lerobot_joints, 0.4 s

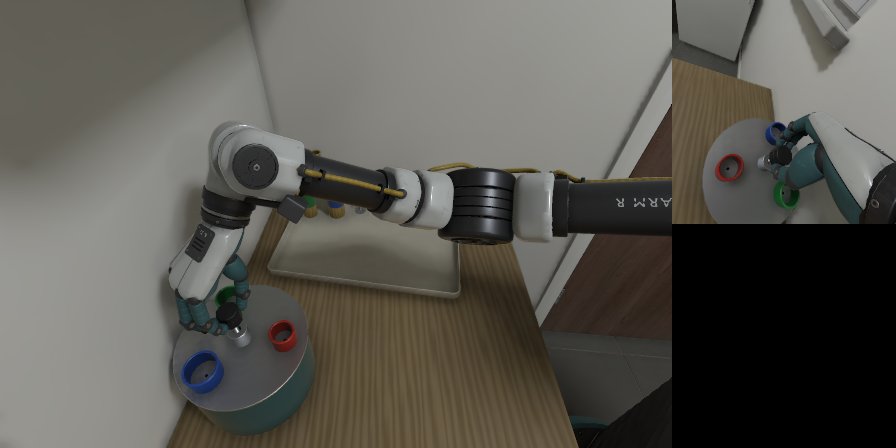R joints 49 60 70 68 -88 -30, 513 -606 936, 0 0 -100, 97 25 0, 25, tips 15 27 124, 24 66 125, 6 67 126, -10 43 56, -22 42 51. Torso joints 240. Base. Camera 520 -284 1325, -39 -63 -67, -80 59 -9
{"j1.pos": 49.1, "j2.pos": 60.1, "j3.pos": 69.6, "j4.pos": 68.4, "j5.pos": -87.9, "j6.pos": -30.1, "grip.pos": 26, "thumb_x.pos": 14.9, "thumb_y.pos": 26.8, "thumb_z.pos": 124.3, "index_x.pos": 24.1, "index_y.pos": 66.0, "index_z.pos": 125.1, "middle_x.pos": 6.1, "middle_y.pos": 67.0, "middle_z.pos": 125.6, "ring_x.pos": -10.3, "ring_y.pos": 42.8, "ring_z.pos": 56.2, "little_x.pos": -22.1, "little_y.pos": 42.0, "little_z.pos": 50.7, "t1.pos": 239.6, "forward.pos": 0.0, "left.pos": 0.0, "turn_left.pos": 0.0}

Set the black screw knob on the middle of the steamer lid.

{"j1.pos": 47.2, "j2.pos": 60.5, "j3.pos": 70.0, "j4.pos": 69.1, "j5.pos": -86.3, "j6.pos": -30.0, "grip.pos": 11, "thumb_x.pos": 15.9, "thumb_y.pos": 39.8, "thumb_z.pos": 121.3, "index_x.pos": 22.6, "index_y.pos": 60.5, "index_z.pos": 123.5, "middle_x.pos": 6.4, "middle_y.pos": 58.4, "middle_z.pos": 122.7, "ring_x.pos": -10.7, "ring_y.pos": 42.2, "ring_z.pos": 56.0, "little_x.pos": -21.7, "little_y.pos": 42.0, "little_z.pos": 50.6, "t1.pos": 239.6, "forward.pos": 0.1, "left.pos": 0.1, "turn_left.pos": 0.0}
